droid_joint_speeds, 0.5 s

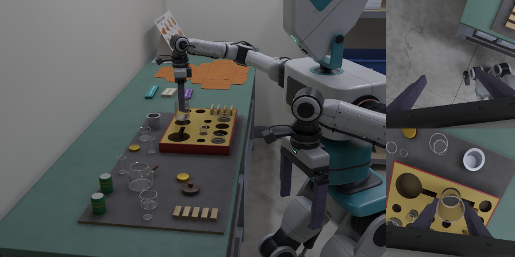R joints 89 85 -73 93 -89 106 26, 386 -525 126, 1 1 -100, -29 -96 -1, 62. L joints 139 73 -117 112 -70 104 -142, 366 368 189, 0 0 -100, 0 -100 0, 128. Torso joints 271. Base. Camera 863 1138 802, -27 -87 -41, -95 31 -3

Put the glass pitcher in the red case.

[-0.04, 0.02, -0.02, 0.02, 0.00, -0.06, 0.00, 0.54, 0.00, 0.00, 0.00, 0.00, 0.00, 0.00, 0.00, 0.00, 0.000, 0.000, 0.000, 0.000]
